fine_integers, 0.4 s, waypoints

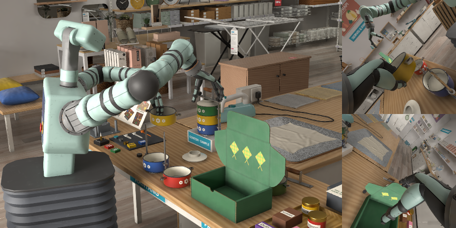R 519 -220 364, 0 0 -100, 100 0 0, 81, tips 13 -10 103, 18 89 104, 3 90 105. L 424 143 217, 7 -31 -95, -18 93 -32, 0, tips 13 -33 105, 18 -46 105, 4 -47 106. Base. Camera -42 -1782 812, 25 92 -29, 96 -27 -4
51923,-21999,36422,22221,22194,-28,8060,1262,-1033,10330,1783,8898,10428,339,8962,10529,42422,14286,21750,-2972,30505,-4969,35,1261,-3345,10504,1761,-4585,10513,373,-4696,10595,0,0,0

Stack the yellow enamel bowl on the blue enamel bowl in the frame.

51934,-22050,36408,22239,22212,14,8060,1258,-1031,10331,1785,8896,10429,337,8960,10529,40940,10687,23095,3658,31092,-5885,0,1346,-4283,10224,1772,-4206,10350,319,-4317,10419,2,9,0
